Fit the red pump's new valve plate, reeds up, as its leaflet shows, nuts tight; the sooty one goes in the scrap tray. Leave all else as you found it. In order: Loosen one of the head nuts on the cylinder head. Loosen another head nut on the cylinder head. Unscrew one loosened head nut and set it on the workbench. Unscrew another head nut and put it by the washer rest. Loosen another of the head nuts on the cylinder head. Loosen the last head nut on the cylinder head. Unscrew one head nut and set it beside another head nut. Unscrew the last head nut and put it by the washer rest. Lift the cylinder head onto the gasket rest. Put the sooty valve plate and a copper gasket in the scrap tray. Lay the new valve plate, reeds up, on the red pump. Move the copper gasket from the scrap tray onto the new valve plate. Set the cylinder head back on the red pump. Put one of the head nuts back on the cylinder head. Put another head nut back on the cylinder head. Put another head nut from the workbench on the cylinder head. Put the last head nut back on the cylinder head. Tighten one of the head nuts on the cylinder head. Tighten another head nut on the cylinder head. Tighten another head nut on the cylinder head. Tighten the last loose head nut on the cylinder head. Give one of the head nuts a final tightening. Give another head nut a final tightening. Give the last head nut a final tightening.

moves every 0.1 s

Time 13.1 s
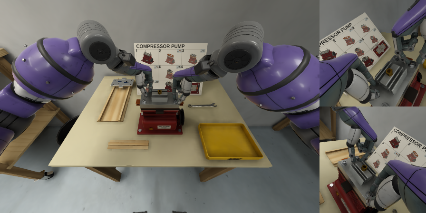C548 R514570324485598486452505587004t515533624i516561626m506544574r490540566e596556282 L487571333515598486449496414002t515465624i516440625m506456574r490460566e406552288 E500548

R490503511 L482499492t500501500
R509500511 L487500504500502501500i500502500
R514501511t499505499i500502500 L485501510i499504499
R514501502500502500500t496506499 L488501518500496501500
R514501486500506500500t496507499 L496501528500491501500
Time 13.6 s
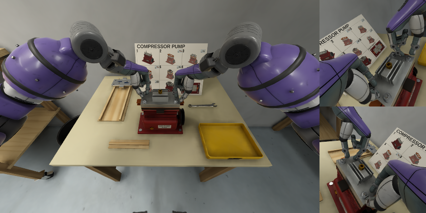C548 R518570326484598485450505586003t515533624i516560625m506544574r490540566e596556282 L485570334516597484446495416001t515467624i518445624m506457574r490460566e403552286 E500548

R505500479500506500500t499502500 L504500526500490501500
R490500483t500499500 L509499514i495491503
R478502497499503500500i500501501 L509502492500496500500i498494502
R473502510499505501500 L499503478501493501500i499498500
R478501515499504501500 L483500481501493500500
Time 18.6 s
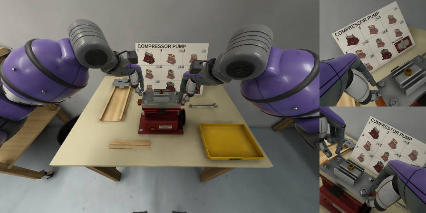C548 R521570324480598493487505599003t515534624i516560625m506544574r490540566e599556281 L481570336520598493485496401003t515467624i516441625m506457574r490460566e405551286 E500548

R502500499 L500500502i499500500
Ri499501500
R500500500 Li500498501
R498500495 L503500504
R497500489499500500500 L508500510499500499500
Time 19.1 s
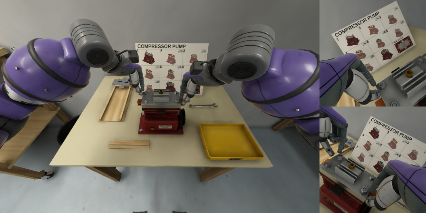C548 R521570323480598493487505599004t514533625i516560625m506544574r490540566e598556280 L482570337520598493485495401003t515466624i516440626m506457574r490460566e405551286 E500548

R491500487 L516500510
R481500491 L522500504
R480501504 L518501491
R479501518 L508503478
R487501522 L489502479
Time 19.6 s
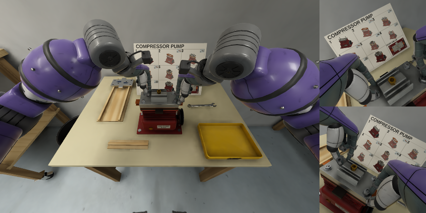C548 R515570325480598492488505599004t514533625i516560625m506544574r490540566e592556284 L488570334520598492485495401004t515467624i516440626m506457574r490460566e409552290 E500548

R499500514i499506502 L475500491
R516500499t503504499 L480501507
R515500483t502507498i500501500 L486502525
R496500479t501503499i500499500e505498496 L494501527500497502500i497497500
R479500487 L504500518i496489503
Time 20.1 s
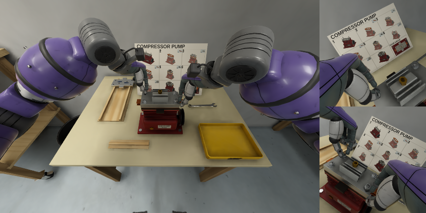C548 R519570321481598493488505599003t515534624i516560625m506544574r490540566e597556281 L486570339520598492485495401004t518469625i517442625m506457574r490460566e408552289 E500548

R478501504t500499500 L511502496t499500500i496492501e509497507
R479501518i500501500 L506503479t497498500i499499500
R486501522 L488500479
R497499515i499511503 L475500492t500499500
R514501500i500503500 L480500508
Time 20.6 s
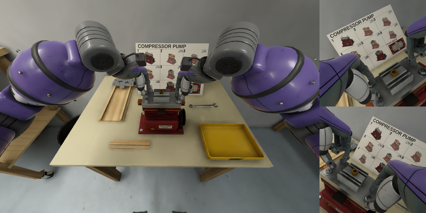C548 R518570327480598492487506599009t515528625i516561626m506544574r490540566e594556284 L487570332522597492483496402006t515467624i519436626m506456574r490460566e407552288 E500548

R514500483t501507499i500501500 L486501525
R496500478i500499500 L494501527i496501500
R480500486t500501500 L507503514
R479500503 L516501494
R479501518 L510501479
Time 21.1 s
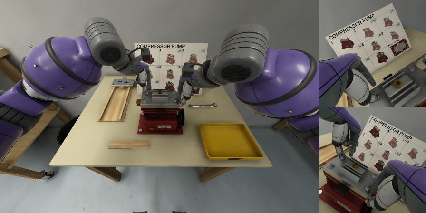C548 R516570322481598492489506599003t515534624i515560626m506544574r490540566e593556283 L488570336519598492485495401006t514469625i515440626m506457574r490460566e408552290 E500548

R486501522 L490501480
R506501515i500498499 L476500491
R520500499e519495487 L481501507i500501499
R516499483t498507499 L485502525i499503499e497494499
R496499478t499503499i500501500 L494501527i498501499
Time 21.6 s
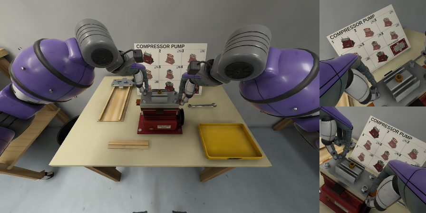C548 R520570322480598492487505599003t515533624i516560625m506544574r490540566e597555282 L484570338520598492485495401003t515467624i517441625m506457574r490460566e406552288 E500548

R480500487t500501500 L506502514
R480501503t500499500 L516501494i499499500
R479501518 L509502480t503494499
R486501522 L489501480
R497499516i498512504 L475500491
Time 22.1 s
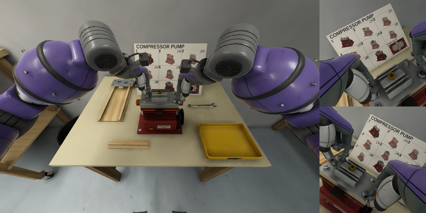C548 R518571326481598492488506599000t515533624i518546620m506544574r490540566e593556285 L486570332520598493485495401003t515467624i516440625m506457574r490460566e407552289 E500548

R503499501i497519507 L478501509t500501500
R506501484 L486503526
R499500478t500501500i500501500 L506502524i498492503
R486500486 L522501511
R481500501i501493498 L519500493t500499500
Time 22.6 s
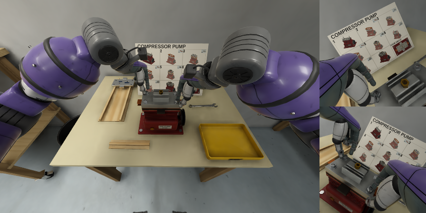C548 R516570321480598493488505599010t515533624i514573627m506544574r490540566e596556282 L487570339520598492485494401011t510474625i515439626m506456574r490460566e409552290 E500548

R483501517i502487497 L508501479t506493500
R500501522i502486497 L492500479i500501499e487499492
R516500515i500495499 L481499489t501499500e480496488
R521499499i500501501 L482500508
R515499483t494507498 L486501525
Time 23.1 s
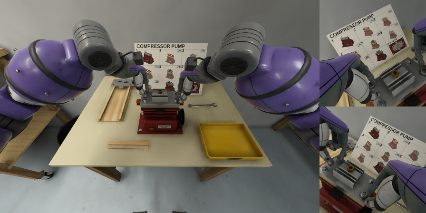C548 R519570325480598492487505599004t515532625i516559625m506544574r490540566e595556283 L485570334521597492483495401004t515467625i518439626m506457574r490460566e405552287 E500548

R496500478 L495501526i497503499
R481500485t500501500 L512502511
R480500503i500501500e484498514 L518500494
R479501518 L509501479t505494499i500499500
R486500522 L489501480
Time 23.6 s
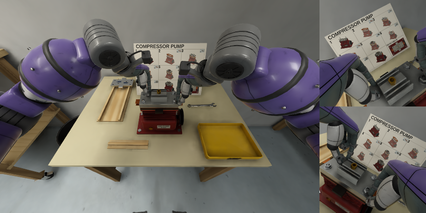C548 R517571324482598491489507599000t515534624i518547621m506544574r490540566e592555285 L488570334519598492485495401004t515467624i516440625m506457574r490460566e408552290 E500548

R498498516i498511503 L475500491
R503497502i497520506 L478501509
R506501484 L485502526
R496500479i500502501 L495500528
R483501487i500498500 L514500514i496483506
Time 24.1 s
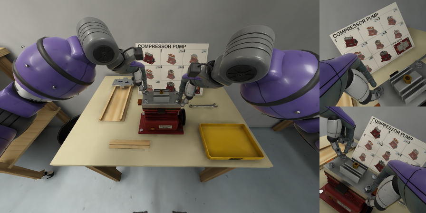C548 R519570321480598493488505599008t515533624i514569627m506544574r490540566e598555281 L485570339520598492485495401005t514469624i516441625m506456574r490460566e408552288 E500548

R480501502i501494499 L519501495i498494502
R484501516i502487497 L509502478i500499501
R500501521i502487497 L493502478t503497500e487500491
R516500515i500496499 L480500490t500499500i500502499
R522500503i500501500 L478500505
